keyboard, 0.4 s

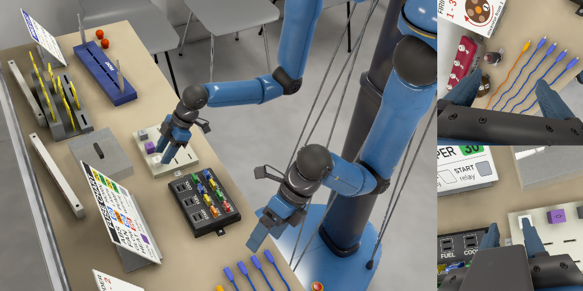R -157 1124 1034, -46 86 -23, -44 1 90, 42. L 119 961 627, -41 87 -28, 58 49 65, 94. Base. Camera 1216, 1 72 69, 100 -1 0

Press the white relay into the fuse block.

R> a20 f39 w20
